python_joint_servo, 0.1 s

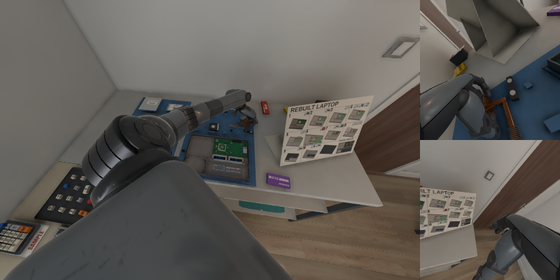R joints 59 74 -26 98 -108 88 -149, 581 -242 430, 0 0 -100, 100 0 0, 96, tips 17 -13 122, 29 106 123, 6 107 125, -18 107 121. L joints 36 39 -27 55 78 -54 -51, 664 331 5, 2 -1 -100, -71 71 -2, 19, tips 17 -21 107, 26 -69 109, 6 -43 75, -13 -40 67. Torso joints 737. Base. Head 48 55. Camera 98 53 661, 39 43 -82, 74 -68 0
right.servo_j([1.029, 1.299, -0.457, 1.714, -1.878, 1.528, -2.592])
right.gripper.move(0.096)
right.move_thumb(0.017, -0.013, 0.122)
right.move_index(0.029, 0.106, 0.123)
right.move_middle(0.006, 0.107, 0.125)
right.move_ring(-0.018, 0.107, 0.121)
left.servo_j([0.627, 0.676, -0.464, 0.958, 1.364, -0.946, -0.892])
left.gripper.move(0.019)
left.move_thumb(0.017, -0.021, 0.107)
left.move_index(0.026, -0.069, 0.109)
left.move_middle(0.006, -0.043, 0.075)
left.move_ring(-0.013, -0.040, 0.067)
torso.move(0.737)
base.move(0.000, 0.000, 0.000)
head.move(0.829, 0.954)

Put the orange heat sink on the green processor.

right.servo_j([1.032, 1.295, -0.460, 1.711, -1.881, 1.528, -2.593])
left.servo_j([0.630, 0.671, -0.465, 0.946, 1.366, -0.944, -0.901])
left.gripper.move(0.014)
left.move_thumb(0.017, -0.024, 0.107)
left.move_index(0.025, -0.064, 0.109)
left.move_middle(0.006, -0.044, 0.074)
head.move(0.828, 0.954)
